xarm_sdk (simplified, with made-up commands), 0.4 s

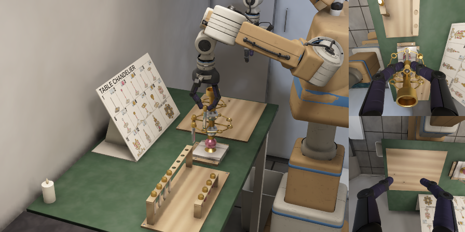R 340 -250 263, 0 0 -100, -1 100 0, 60, tips 0 -39 146, 0 38 147. L 382 190 223, 0 -7 -100, 100 -1 0, 13, tips 0 16 145, 0 -14 146. Base. Camera -62 1595 934, 33 -83 -45, -93 -37 0
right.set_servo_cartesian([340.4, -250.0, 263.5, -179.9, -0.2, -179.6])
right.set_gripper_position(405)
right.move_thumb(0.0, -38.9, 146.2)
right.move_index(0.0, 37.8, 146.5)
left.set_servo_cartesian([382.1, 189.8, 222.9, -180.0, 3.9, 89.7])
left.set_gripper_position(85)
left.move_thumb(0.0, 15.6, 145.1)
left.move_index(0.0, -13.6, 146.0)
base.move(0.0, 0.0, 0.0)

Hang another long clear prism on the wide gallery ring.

right.set_servo_cartesian([340.4, -249.7, 263.5, -179.8, -0.2, -179.6])
right.set_gripper_position(410)
right.move_thumb(0.0, -39.7, 146.2)
right.move_index(0.0, 38.2, 146.5)
left.set_servo_cartesian([383.1, 191.8, 190.5, -180.0, 4.0, 89.7])
left.set_gripper_position(0)
left.move_thumb(0.0, 6.4, 141.2)
left.move_index(0.0, 0.4, 140.0)
